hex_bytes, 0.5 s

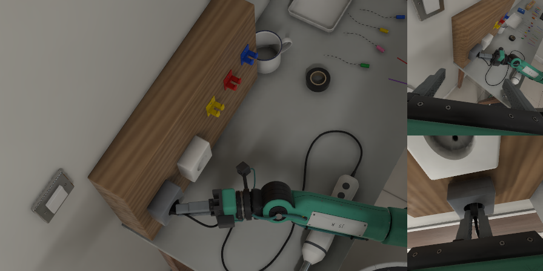R -181 1410 420, -100 1 -6, 1 100 0, 12. L -247 1146 179, 6 65 75, 100 -6 -3, 110. Camera 1560, -9 92 39, 100 9 0

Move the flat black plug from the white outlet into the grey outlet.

7EE7FD7E87F98097FEAB87F98127F88018007FF000
